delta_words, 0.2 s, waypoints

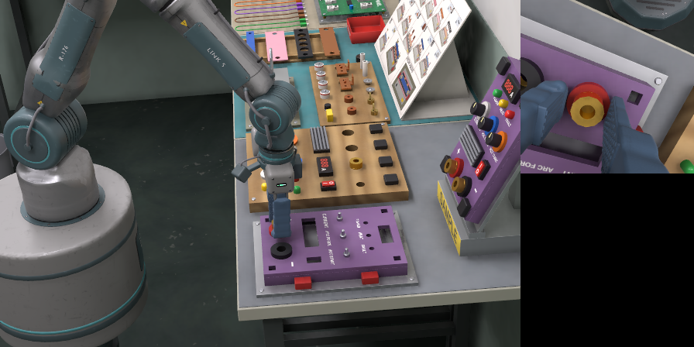R -35 969 1345, -4 100 7, -13 -8 99, 37. Base. Camera 1827, -4 54 84, 100 7 0

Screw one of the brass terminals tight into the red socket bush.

R left 8 near 2 ccw 29 tipleft 1 B500500500
